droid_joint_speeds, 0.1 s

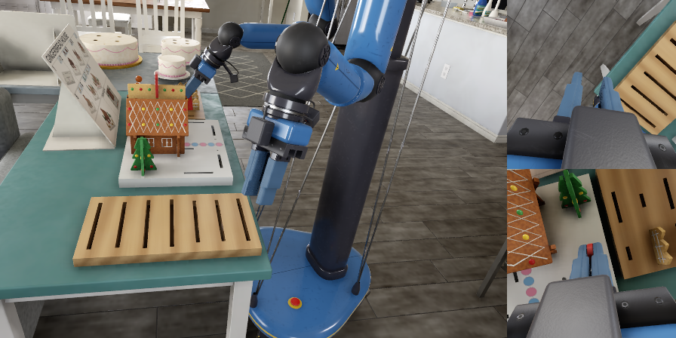R joints -5 -28 119 -16 -60 23, 377 -244 134, 53 -20 -82, -26 -96 7, 7. L joints 35 -1 117 0 -96 -18, 413 448 217, 28 19 -94, 31 -94 -10, 26. Torso joints 782. Base. Camera 625 903 549, -35 -79 -50, -93 35 9

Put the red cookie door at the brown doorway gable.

[-1.28, -0.02, -0.10, -0.61, -0.21, 1.31, 0.92, 0.00, 0.01, -0.01, 0.00, 0.00, 0.00, 0.72, 0.000, 0.000, 0.000, 0.00]
